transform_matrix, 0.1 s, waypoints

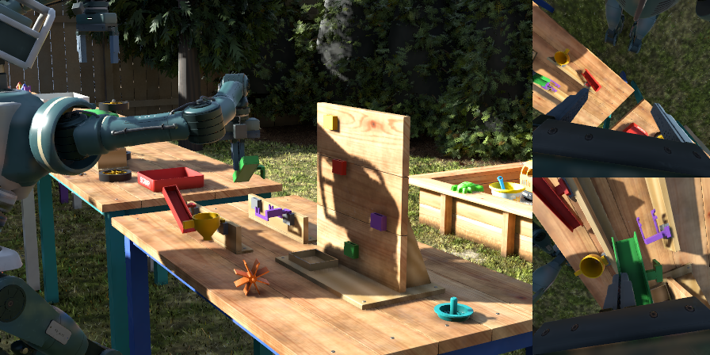R 451 -401 223, 2 -1 -100, 76 -64 2, 2. L 353 -6 498, 0 0 -100, 0 100 0, 110. Base. Camera -1195 -1611 594, 81 55 -19, 56 -83 -1
right matrix: 0.644 0.765 0.016 0.451 0.765 -0.644 -0.012 -0.401 0.001 0.020 -1.000 0.223; gripper: 0.002
left matrix: -1.000 -0.001 0.000 0.353 -0.001 1.000 -0.001 -0.006 0.000 -0.001 -1.000 0.498; gripper: 0.110
base: 0.000 0.000 0.000

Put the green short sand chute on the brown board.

right matrix: 0.644 0.765 0.017 0.451 0.765 -0.644 -0.012 -0.401 0.002 0.021 -1.000 0.224; gripper: 0.000
left matrix: -1.000 -0.001 0.001 0.353 -0.001 1.000 -0.001 -0.006 -0.001 -0.001 -1.000 0.498
base: 0.003 -0.041 -0.165
